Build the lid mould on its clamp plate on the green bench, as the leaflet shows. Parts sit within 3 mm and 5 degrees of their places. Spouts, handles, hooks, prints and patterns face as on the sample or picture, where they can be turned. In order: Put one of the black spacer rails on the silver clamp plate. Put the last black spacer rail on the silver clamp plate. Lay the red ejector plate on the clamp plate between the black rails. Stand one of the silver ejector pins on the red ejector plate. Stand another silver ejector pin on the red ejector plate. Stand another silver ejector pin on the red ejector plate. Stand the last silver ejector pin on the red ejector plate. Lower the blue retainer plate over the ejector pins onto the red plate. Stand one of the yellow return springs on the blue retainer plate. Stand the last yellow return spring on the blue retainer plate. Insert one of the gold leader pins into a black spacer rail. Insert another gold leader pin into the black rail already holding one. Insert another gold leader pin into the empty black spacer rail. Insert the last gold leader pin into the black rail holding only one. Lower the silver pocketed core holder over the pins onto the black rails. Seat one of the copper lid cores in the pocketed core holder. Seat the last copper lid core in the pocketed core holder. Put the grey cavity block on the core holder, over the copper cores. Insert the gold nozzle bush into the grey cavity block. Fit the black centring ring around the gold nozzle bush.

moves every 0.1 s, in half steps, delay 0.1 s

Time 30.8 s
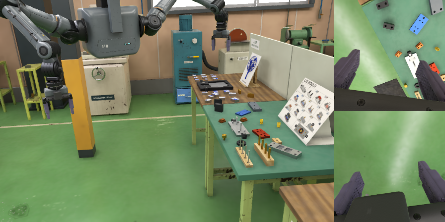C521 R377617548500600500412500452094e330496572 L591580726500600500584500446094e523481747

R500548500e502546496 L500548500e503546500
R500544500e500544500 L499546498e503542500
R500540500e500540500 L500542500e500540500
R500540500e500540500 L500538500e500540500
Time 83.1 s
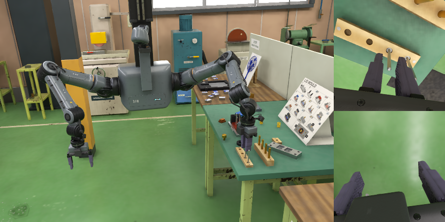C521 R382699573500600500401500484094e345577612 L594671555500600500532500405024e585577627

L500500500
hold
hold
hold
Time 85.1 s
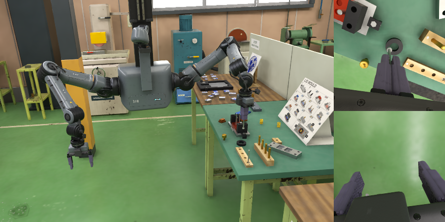C521 R382699573500600500401500484094e345577612 L604650612500600499532499405005e595563682

L518490600e479492593
L518496600e477496590
L516504594e475502581
L514516576e479504563
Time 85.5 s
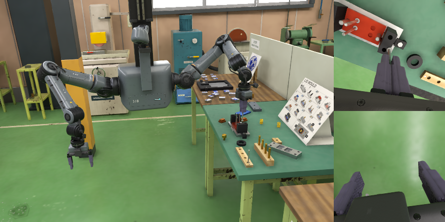C521 R382699573500600500401500484094e345577612 L608650633500600500532500405005e590563702

L511528555
L505538532
L503546513
L502544503500500500500
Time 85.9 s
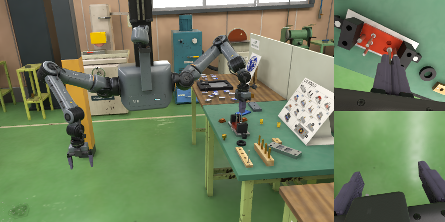C521 R382699573500600500401500484094e345577612 L609659639500600500532500405005e590565708

L500536500
L499520498
hold
hold
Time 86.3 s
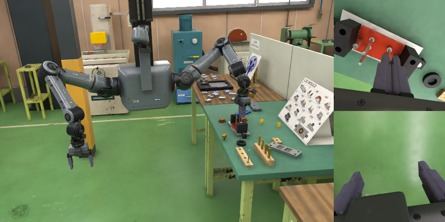C521 R382699573500600500401500484094e345577612 L609663639500600500532500405005e592567707

hold
L500504500
L501510502
L500510500
L500506500
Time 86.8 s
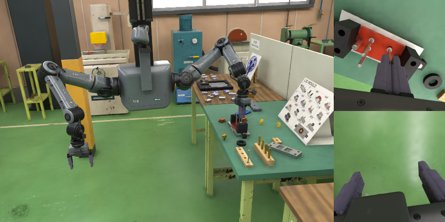C521 R382699573500600500401500484094e345577612 L609665639500600500532500405005e592568707

L500506500
L500506500
hold
hold
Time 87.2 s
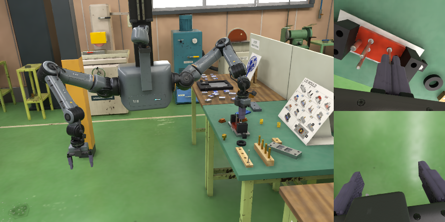C521 R382699573500600500401500484094e345577612 L609666639500600500532500405005e593568707

hold
L500502500
L500504500500500500511
hold
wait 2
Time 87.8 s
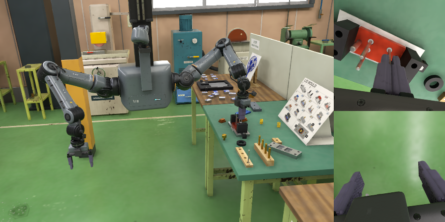C521 R382699573500600500401500484094e345577612 L609666639500600500532500405005e593569707

hold
hold
hold
L500492500
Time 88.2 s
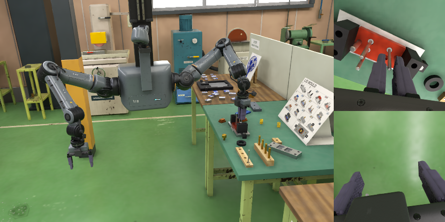C521 R382699573500600500401500484094e345577612 L609666639500600500532500405016e593569707

L500482500
L500472500
L502468499
L498472488
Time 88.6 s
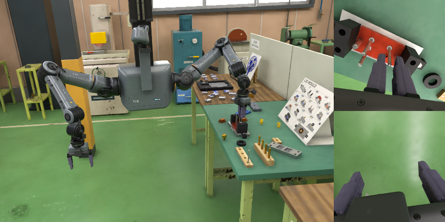C521 R382699573500600500401500484094e345577612 L609662639500600500532500405016e591566707

L497476474498498501500
L491482451500496503500
L488488428500494503500
L485494407498492504500
